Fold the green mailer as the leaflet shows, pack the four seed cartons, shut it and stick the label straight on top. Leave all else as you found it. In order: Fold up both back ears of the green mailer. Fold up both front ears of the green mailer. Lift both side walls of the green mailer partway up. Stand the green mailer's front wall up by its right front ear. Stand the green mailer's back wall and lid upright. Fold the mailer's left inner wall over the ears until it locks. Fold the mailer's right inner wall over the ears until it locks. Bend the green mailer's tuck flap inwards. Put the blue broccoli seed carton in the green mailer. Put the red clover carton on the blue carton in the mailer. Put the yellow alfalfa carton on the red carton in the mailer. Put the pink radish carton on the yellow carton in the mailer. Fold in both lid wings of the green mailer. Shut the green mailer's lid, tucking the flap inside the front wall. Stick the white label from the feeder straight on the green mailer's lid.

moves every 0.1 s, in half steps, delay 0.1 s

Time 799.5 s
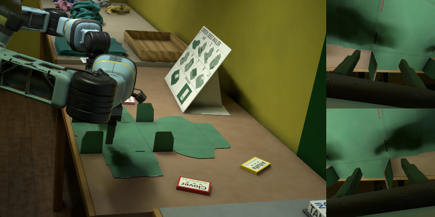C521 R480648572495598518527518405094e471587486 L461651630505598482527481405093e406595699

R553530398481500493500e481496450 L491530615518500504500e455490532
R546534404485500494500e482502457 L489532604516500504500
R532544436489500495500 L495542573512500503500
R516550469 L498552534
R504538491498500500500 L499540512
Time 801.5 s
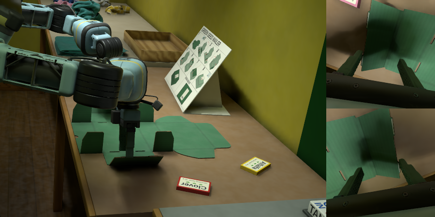C521 R491649556505598483526482405072e473583490 L461651650496598517527518405072e411591697

R490520535529498509500 L509520469471500493500
R492544523520498509473 L505544481478500497473
R500562502 L500560500
R504576482509498506475 L494574517489500502475
R510506502500500502500 L510506502500500502500
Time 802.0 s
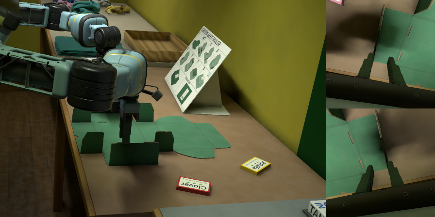C521 R489645560503600497527497404024e472583487 L463647646502600503527502404024e407591699

R510506509497500503515 L514506495
R508508510 L512508495
hold
hold
R500500500500500498500
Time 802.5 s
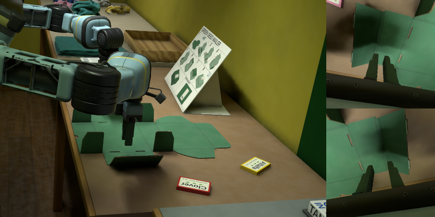C521 R490646561502600497527496404031e472584488 L464648646500600503527503404012e409592698

R504502501
R501494496506500501500 L499496504496500499504
R499480485515500506497 L493484513487500495500
R502470474527500508500 L487472521475500492508
R505464464538500511500e461498414 L483464529467500492500
